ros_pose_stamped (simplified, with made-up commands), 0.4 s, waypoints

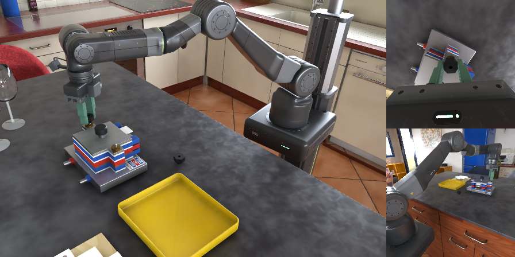R 707 -337 125, 0 0 -100, -92 -39 0, 28. Base. Camera 1164 431 628, -66 -54 -53, -65 76 4
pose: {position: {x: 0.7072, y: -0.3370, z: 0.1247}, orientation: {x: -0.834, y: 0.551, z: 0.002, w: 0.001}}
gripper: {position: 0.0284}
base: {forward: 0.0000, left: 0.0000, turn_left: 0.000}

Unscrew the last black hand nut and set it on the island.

pose: {position: {x: 0.7066, y: -0.3374, z: 0.1250}, orientation: {x: -0.994, y: 0.113, z: 0.003, w: 0.001}}
gripper: {position: 0.0003}
base: {forward: -0.0002, left: -0.0005, turn_left: 0.000}
